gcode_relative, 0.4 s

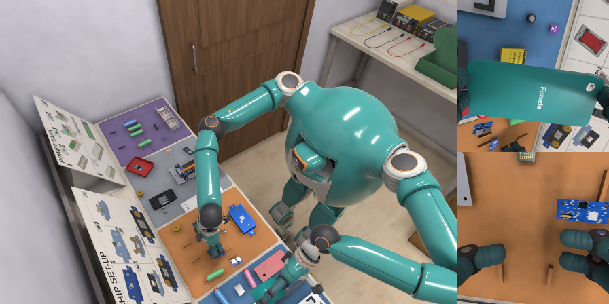R 559 -50 24, 6 -11 -99, -2 99 -11, 46, tips 0 -32 129, 12 31 131, -12 31 131. L 516 217 129, 61 -4 -79, 79 8 61, 120, tips 0 70 145, 12 -66 147, -12 -68 147. Base. Camera 736 304 1008, -39 -50 -78, -79 62 0

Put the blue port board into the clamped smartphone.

T1 G91 G1 X-9.4 Y16.2 Z-2.2 A6.2 B2.7 C0.2 S45.2
T2 G91 G1 X0.0 Y0.0 Z0.0 A0.0 B0.0 C0.0 S104.5
